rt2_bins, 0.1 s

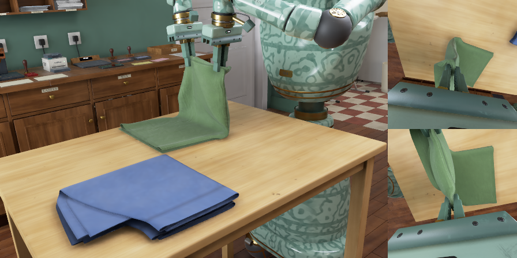R 494 -98 213, 0 17 -99, 100 1 0, 8. L 487 42 214, 0 -17 -99, 100 1 0, 10. Base. Camera 1154 877 406, -53 -78 -34, -82 57 -5

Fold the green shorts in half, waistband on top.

0 128 128 128 128 128 128 242 128 128 128 128 128 128 243 128 128 128
